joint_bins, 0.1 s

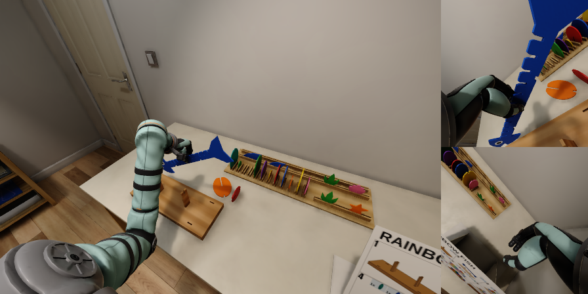R joints 99 73 -73 73 140 -120 64, 525 -347 1155, -50 0 -87, 87 -1 -50, 18, tips 13 24 104, 18 55 105, 3 55 105. L joints 25 23 28 121 71 -135 49, 460 403 983, 6 1 -100, -99 -14 -6, 2, tips 13 -33 104, 17 -46 105, 3 -48 105. Torso joints 263. Base. Head 30 33. Camera 125 45 1403, 67 42 -62, 50 -87 -5

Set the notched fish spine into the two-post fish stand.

128 128 128 128 128 128 128 57 128 128 128 128 128 128 128 128 128 126 131 126 133 129 123 127 0 128 128 128 128 128 128 128 128 128 128 128 128 128 128 128
